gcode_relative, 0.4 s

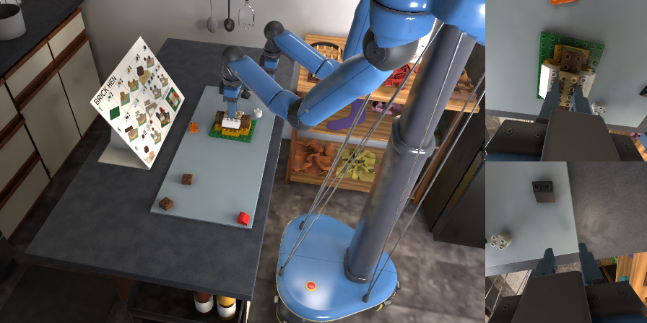R 382 -324 988, 0 0 -100, 0 -100 0, 41. L 487 -89 1003, 0 0 -100, -2 -100 0, 25. Base. Camera 251 1058 1910, 12 -70 -71, -98 -19 2

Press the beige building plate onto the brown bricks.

T2 G91 G1 X0.2 Y0.8 Z-4.1 A0.0 B0.0 C0.0 S0.0
M100 (base) -0.3 0.2 0.0
